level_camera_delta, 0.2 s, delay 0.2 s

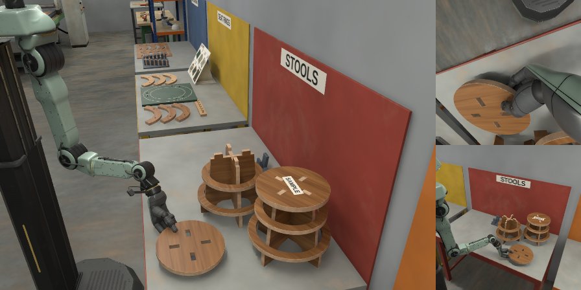R -189 918 1052, 68 26 -68, -19 96 19, 13, tips 20 41 148, 31 73 150, 8 73 149, -13 52 67. Base. Camera 976, -1 46 89, 100 2 0

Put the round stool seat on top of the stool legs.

R499485500480499480488t503523491i498488496m499489496r500500500 B500500500
